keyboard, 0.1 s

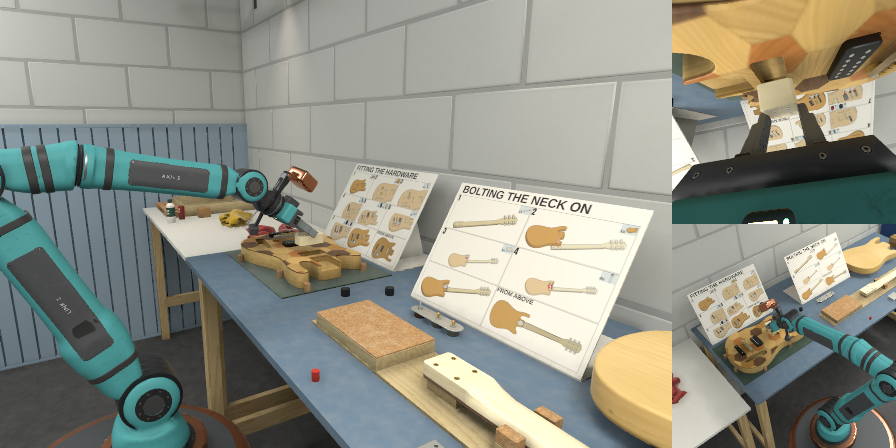R -79 292 1209, 65 63 42, -54 -1 84, 39. Camera 405, 0 22 98, 100 0 0

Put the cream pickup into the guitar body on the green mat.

> f1 x10
